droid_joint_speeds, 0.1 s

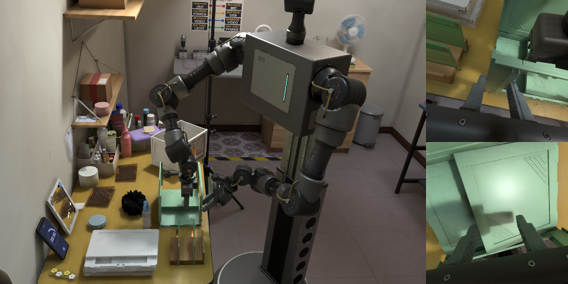R joints 59 19 -117 90 -61 -28 8, 357 -194 55, -6 -12 -99, -43 -89 14, 61. L joints 17 6 -100 91 54 -56 23, 339 -72 104, 62 -31 -72, -44 -90 0, 34. Torso joints 934. Base. Camera 993 959 1091, -48 -73 -49, -85 52 5

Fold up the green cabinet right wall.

[0.23, 0.20, 0.07, 0.61, -0.37, -0.06, 0.43, 0.45, 0.00, -0.01, 0.00, -0.01, 0.00, -0.01, -0.01, 0.78, -0.001, 0.000, 0.000, 0.00]
